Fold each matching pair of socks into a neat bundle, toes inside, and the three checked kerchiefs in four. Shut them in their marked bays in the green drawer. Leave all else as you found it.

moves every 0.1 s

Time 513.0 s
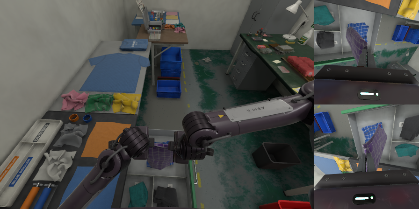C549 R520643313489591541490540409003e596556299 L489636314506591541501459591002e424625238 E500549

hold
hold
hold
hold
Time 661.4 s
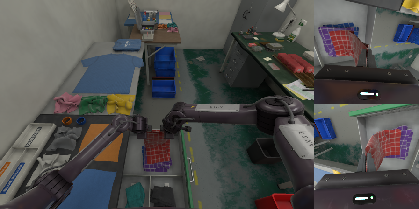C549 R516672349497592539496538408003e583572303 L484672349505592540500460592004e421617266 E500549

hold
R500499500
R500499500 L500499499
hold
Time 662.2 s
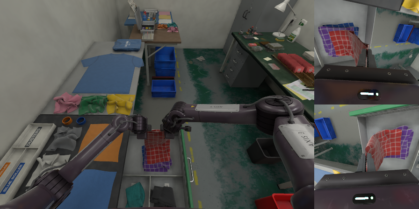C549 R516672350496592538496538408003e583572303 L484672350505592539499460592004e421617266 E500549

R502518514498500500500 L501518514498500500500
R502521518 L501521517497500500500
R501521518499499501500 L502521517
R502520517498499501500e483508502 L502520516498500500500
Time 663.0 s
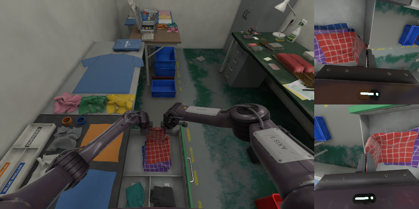C549 R517692365495595532497532405003e569581303 L485692365505595532500468595004e432612279 E500549

R500521514498500500500 L500521514498500500500
R500515501498500500500 L500515501498500500500
R500510488497500500500 L500509488497500500500
R500507482497500500500 L500507481497500500500
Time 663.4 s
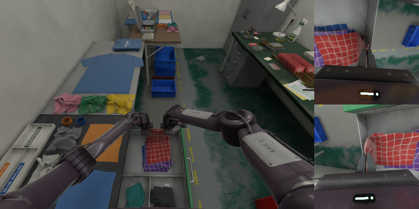C549 R517699364495596528497528404003e562586301 L485699365505596528500472596004e437611282 E500549

R500507480497500500500 L499508480496500500500
R501510478496500500500 L499512478496500500500
R500513476495500500500 L500514476496500500500
R500515474495500500500 L500516473495500500500
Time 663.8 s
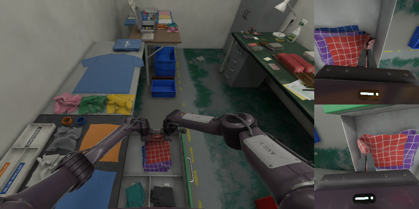C549 R516704355495597522497522403003e563589300 L485704355505597522500478597004e436613279 E500549

R500514473496500500500 L499516474495500500500
R501513477496500500500e497506497 L499515477496500500500
R500513481496499500500e493506498 L500514480497501500500
R499513484497499500500e493507496 L500515482497501500500
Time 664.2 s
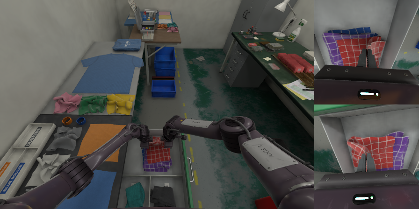C549 R516710346495598517498516401003e563591299 L485711346505598517501483599004e435616275 E500549

R500514483497500500500 L499515483497500500500
R501514483497500500500 L500514482497500500500
R500512484497500500500 L500513483497500500500
R500506490 L500507489
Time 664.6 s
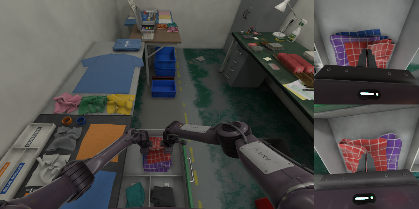C549 R516716340495599512498512401003e562595297 L485718340505599512501488599004e436617273 E500549

L500502495
hold
R500499499
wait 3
R501499498
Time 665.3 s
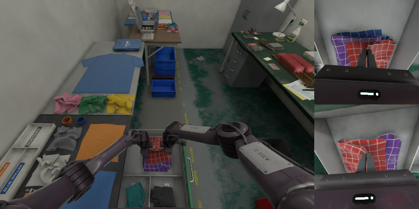C549 R516716340495599512498512401003e562595296 L485718339505599512501488599004e436617273 E500549

hold
hold
hold
R501504495499498500500 L501504493498498500500
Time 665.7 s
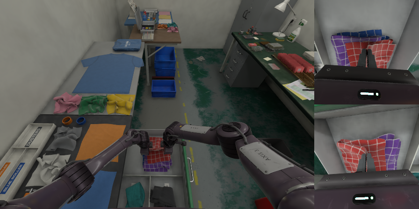C549 R516717339495599512498512401003e562595296 L485718339505599512500488599004e436617273 E500549

R503508491497496500500 L503510488497496500500
R503510489497495500500 L504512486497496500500
R504510489497496500500 L503512487497496500500
R503510490497497500500 L502512488498497500500
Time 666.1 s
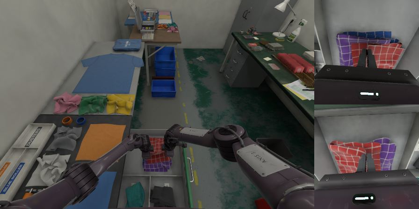C549 R518722335494600507504507400003e560598295 L486724333505600507494493600004e440618272 E500549

R502510491 L502513489499498500500
R501510491499498500500 L501513490499499500500
R502509492 L502512490499499500500
R501504495 L501506494
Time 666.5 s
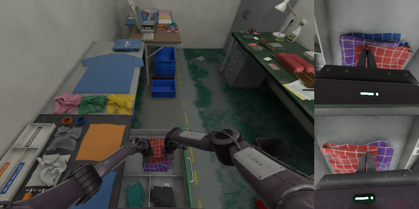C549 R518726332494600505507506400003e558600293 L487730330505600506492495600004e443619271 E500549

L500501497
R501499499
hold
R500499499
R500499498
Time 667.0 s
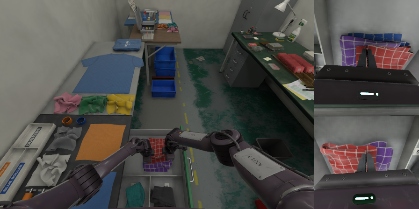C549 R518726332494600505507506400003e558601293 L487730330505600506492495600004e443619271 E500549

R500500497 L500500497
R500501496 L500501496
R500500496
L499499498
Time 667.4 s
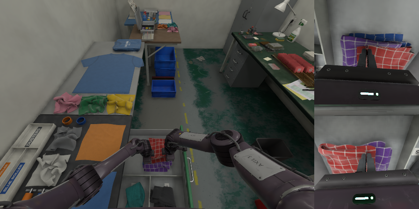C549 R518727331494600505507506400003e558601292 L487730329505600506492494600004e443619271 E500549

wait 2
L500499499
R501499498500500500529 L500499498500500500528
R501499497 L500499497
R501499497 L500499496
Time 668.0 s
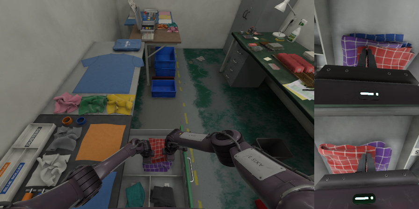C549 R518727331494600505507506400005e559601292 L487730328505600506492495600004e443619270 E500549

R500499497
hold
R500499499
hold
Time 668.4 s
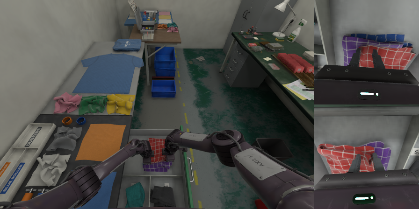C549 R518727330494600505507506400032e559601292 L487730328505600506492495600032e442619270 E500549

hold
hold
hold
R500499492 L500499492
R500499485 L499499485
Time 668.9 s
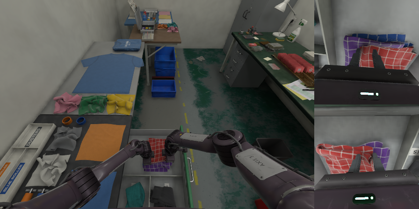C549 R518727328494600505507505400032e560601292 L487730326504600506492495600032e441620269 E500549

R500498484 L499498484
R500496488 L500497488
R500496490 L501497490
R501498491 L500498491
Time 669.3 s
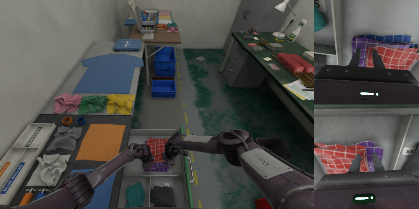C549 R518726324494600505507506400032e565600293 L487729321505600506492494600032e437622265 E500549

R500499494 L500498494
hold
hold
hold
hold
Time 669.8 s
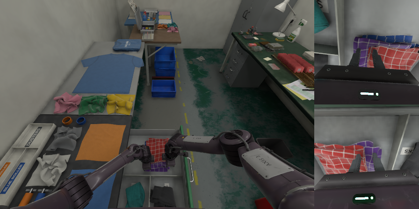C549 R518726323494600505507506400032e565600292 L487729320505600506492495600032e436622264 E500549

R500485498500499500504e506489508 L500485499500500500508
R500470497 L500470498
R501464497 L499465497
R502466496499502500500 L499467496
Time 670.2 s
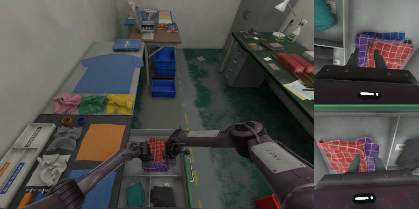C549 R518714322494600505507506400036e572594296 L487717319505600506492494600040e431622260 E500549

R505472497498507502500 L496469498501499501500
R510478496497512503500 L493472500502499502500
R513481495497514504500 L492474501503499502500
R512481495497515504500 L492474501503499502500
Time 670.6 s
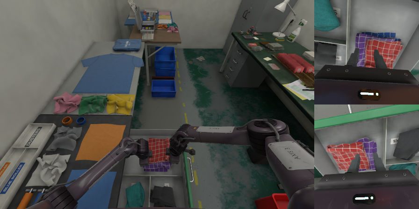C549 R523704320490599503489502401036e583589295 L484705320502600510491491599040e426623256 E500549

R512481495496515504500 L492474501503498502500
R512480495496515505500 L492474501503498502500
R513480495497514504500 L492474501503499502500
R512481495497514504500e521490492 L492474500502499502500
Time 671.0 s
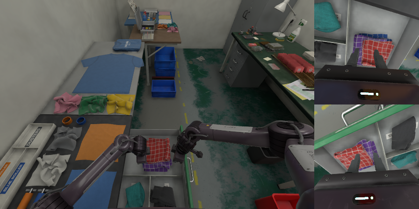C549 R528695318484599501467495406036e594586291 L480694321499599514489486598040e424623252 E500549

R511481496496515504500 L492474501502499502500
R511482496496514504500 L493476501503499502500
R507489496498508503500 L495486500502499502500
L498495499
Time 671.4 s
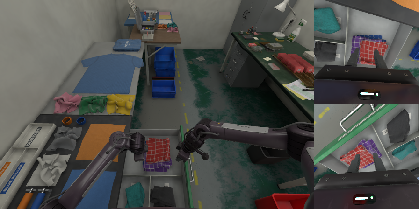C549 R532689317479598500453490412036e602582287 L478686321496598517488483598040e426625248 E500549

hold
hold
hold
hold
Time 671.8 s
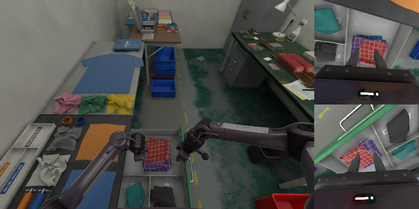C549 R532690317479598499453489412036e602582287 L478686321496598517488483598040e427625248 E500549

R507498498498506502500 L493492500502497499500
R513497497496511504500 L486484501504493498500
R515496496496513504500 L483481501504492498500
R514496497496513505500 L483480501504493498500
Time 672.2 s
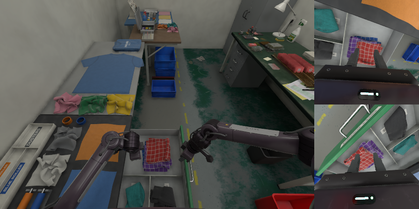C549 R537688316474596498441482422036e607582283 L472679322497598522479478595040e426625244 E500549

R515497497496512505500 L482480502504493499500
R515497497496512504500 L482481502504492499500
R515497498496513505500 L483481502504492498500
R515497498496513505500 L483481501504493498500
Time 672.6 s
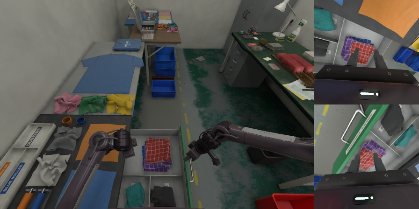C549 R544688316466594498428473436036e613580276 L464671323497596527467473591040e429626237 E500549

R515496497496512504500 L483481501504493499500
R514496497496512505500 L482481501504493499500
R514497497496513505500 L482481502504492498500
R515497497495513505500 L481481502504492498500
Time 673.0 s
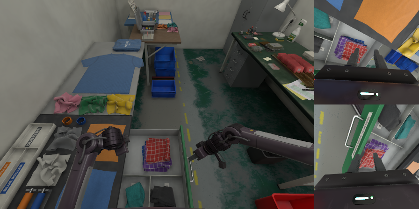C549 R550686315459591499420464453036e618579270 L457663324496595532457469585040e434627232 E500549

R513499497494513505500 L479480502506491498500
R512502497494513505500 L477478504508490497500
R512503497493513505500 L475477505508490496500
R511503497493513506500e503498496 L474477504508490496500
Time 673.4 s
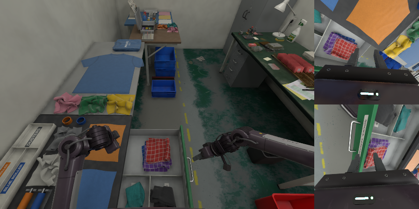C549 R556687314451587499416453474036e621578266 L447653327495591542443463573040e437627228 E500549

R512503497493513506500 L476477504508490496500
R512503497493513505500 L475476504508489496500
R512503497493514505500 L475476504509489496500
R511503496493513505500 L477478504508490496500
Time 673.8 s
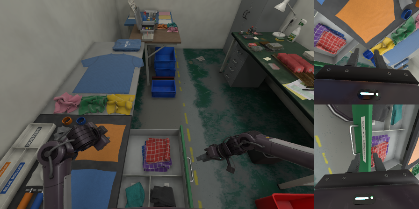C549 R562689313444583500417444497036e622578263 L436643329493585552430459558040e441627225 E500549

R507501498496507503500 L484487502505494498500
R501500500499502501500
hold
L499499499
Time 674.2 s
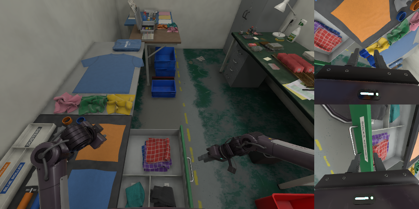C549 R563689313443582501418443502036e622578262 L434641329492584554428458555040e442627225 E500549

R500499498
R500499498
L499500499
R499503499e499505501 L499504499e501504500
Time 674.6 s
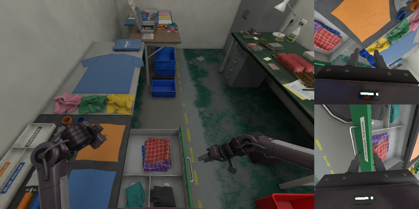C549 R563689313443582501418443501036e622578262 L433641329492584554428458555040e442627225 E500549

R499510499e499511501 L499511499e503511501
R499517499e499519501 L499518499e502518502
R499523500e499523501 L499523499e491521499
R499527499e497526502 L499527499e477520494
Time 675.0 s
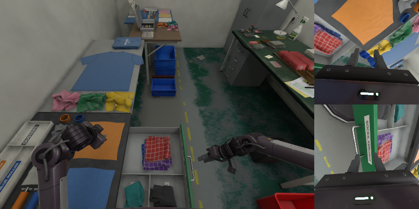C549 R563690313443582501418443501036e622577262 L434642329492584554428458555040e441626224 E500549

R499525499e498524502 L499526499e481519496
R499522499e499522501 L499523499e493520500
R500520500e499522501 L500521499e500521502
R500520500e500521500 L500520499e503522502
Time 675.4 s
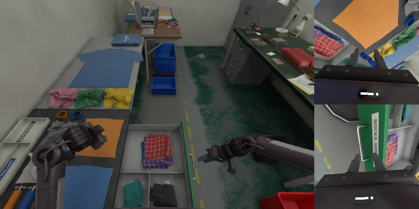C549 R563691313443582501418443501036e622578263 L434643329492584554428458555040e436625223 E500549

R500520499e500521500 L499520499e503522502
R499519499e500521500 L499520499e505522503
R499515499e501519499 L499516499e520524508
R499508500e502512499 L499508499e523517510
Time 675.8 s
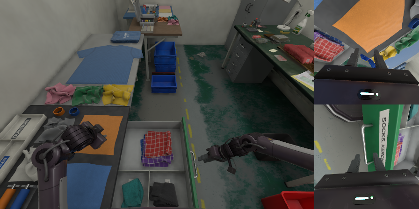C549 R563689313443582501418443501036e622577262 L434641329493584554428458555040e441626224 E500549

R500502499 Le511506506
hold
hold
hold
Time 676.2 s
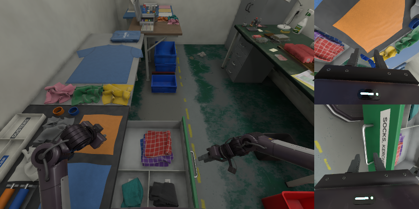C549 R563689313443582501418443501036e622578262 L434641329492584554428458555040e444627225 E500549

hold
R496507498
R492514497
R490517497
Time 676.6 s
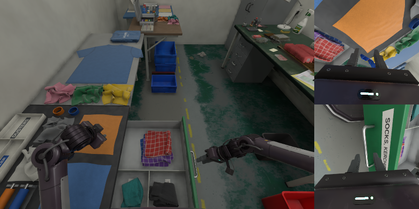C549 R561693312442582501418442501036e621580263 L434641329492584554428458555040e443627225 E500549

R490516498501501500500
R489516497
R488517499
R487517499
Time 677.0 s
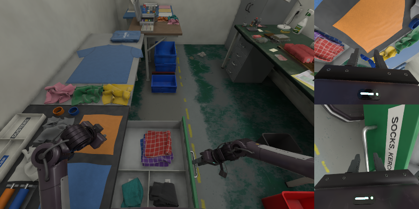C549 R556701312442582501418442502036e617586265 L434641329492584554428458555040e443627225 E500549

R488515500
R493509500
R497503499
hold
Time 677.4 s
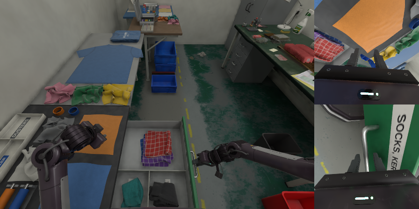C549 R553705312443582501418442502036e615589266 L434641329492584554428458555040e443627225 E500549

hold
hold
hold
R499499500
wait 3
R499500500500500500464
hold
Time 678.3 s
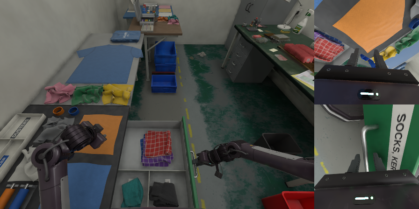C549 R553705312442582502418442502036e615589267 L434641329492584554428458555040e443627225 E500549

hold
R500499499
hold
hold
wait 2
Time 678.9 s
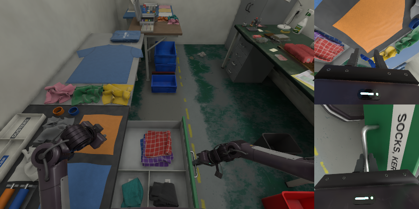C549 R553705312442582501418442501012e615589266 L434641329492584554428458555040e443627225 E500549

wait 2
R496499499
R493499499
R488499499
R484499499
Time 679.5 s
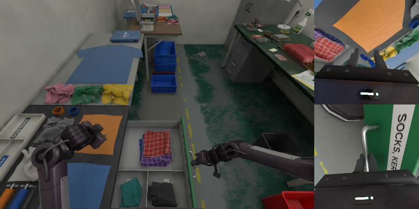C549 R550705312443582502418443501012e614590267 L434641329492584554428458555040e443627225 E500549

R479499499
R476499500
R472499500e491505509
R469499500
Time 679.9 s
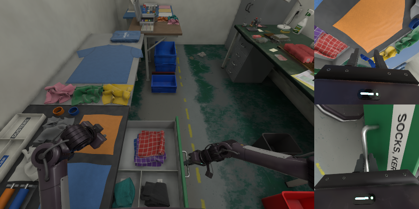C549 R541705312443582502418443501012e611592269 L434641329492584554428458555040e443627225 E500549

R466499500
R466499500 L499500499
R466498500
R466498500
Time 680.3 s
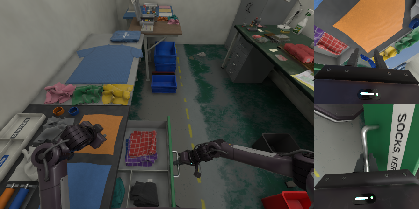C549 R526705313443582501418443501012e606596272 L434641329492584554428458555040e443627225 E500549

R466498500
R467498500
R467498500e483507510
R467498501
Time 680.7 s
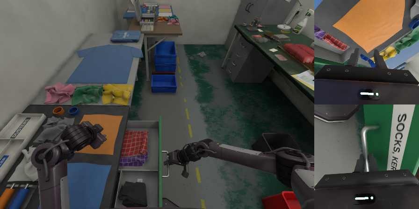C549 R512705313443582501418443501012e599600276 L434641329492584554428458555040e443627225 E500549

R468498501
R468498501
R468498501
R468498501
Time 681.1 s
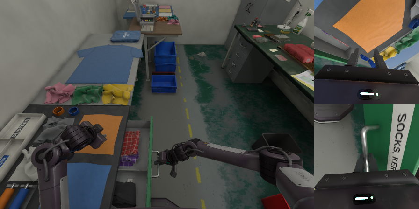C549 R498705313443582501418443501012e591604279 L434641329492584554428458555040e443627225 E500549

R468498501
R468498501e477505509
R469498501
R470498501
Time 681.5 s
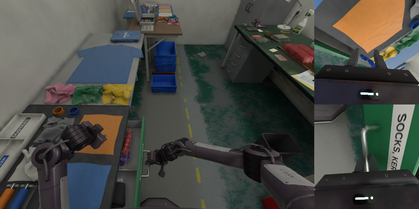C549 R485705313443582501418443501012e581606282 L434641329492584554428458555040e443627225 E500549

R472498501
R475498501
R478498501
R480498501
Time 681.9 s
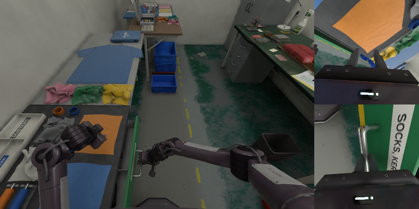C549 R474705313443582501418443501012e572609283 L434641329492584554428458555040e443627225 E500549

R483498501
R486498501
R489498501
R492498501
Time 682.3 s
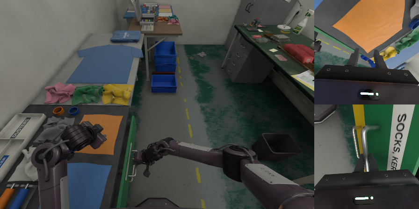C549 R468705313443582501418443501012e566610284 L434641329492584554428458555040e443627225 E500549

R496498501
hold
hold
R496498501e496498503
